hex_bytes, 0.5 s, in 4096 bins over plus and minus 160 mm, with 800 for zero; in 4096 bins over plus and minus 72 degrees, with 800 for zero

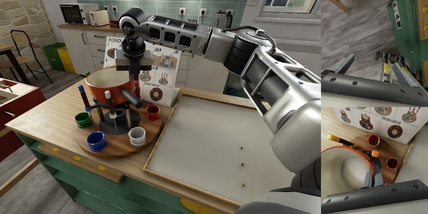R -99 264 495, -14 96 25, 97 8 22, 4. L -436 224 -33, 0 100 0, 82 0 57, 110. Base. Head -34 37. Camera 455, 0 61 79, 100 0 0

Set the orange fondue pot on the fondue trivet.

7D9808888800800800FFF800800800800800800000800800800800800
